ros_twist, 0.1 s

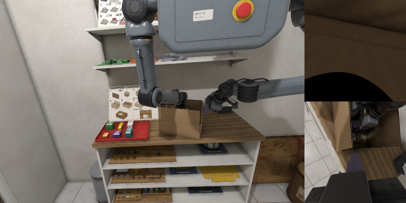R 250 -35 192, 50 37 -78, 86 -9 50, 0. L 388 105 25, -1 0 -100, -20 -98 0, 62. Base. Camera -547 89 545, 92 21 -34, 20 -98 -7

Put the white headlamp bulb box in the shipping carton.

right_twist: {linear: {x: 0.000, y: 0.000, z: 0.000}, angular: {x: 0.00, y: 0.00, z: 0.00}}
right_gripper: {position: 0.000}
left_twist: {linear: {x: 0.002, y: 0.008, z: 0.270}, angular: {x: 0.00, y: -0.05, z: 0.00}}
left_gripper: {position: 0.062}
cmd_vel: {linear: {x: 0.000, y: 0.000}, angular: {z: 0.00}}
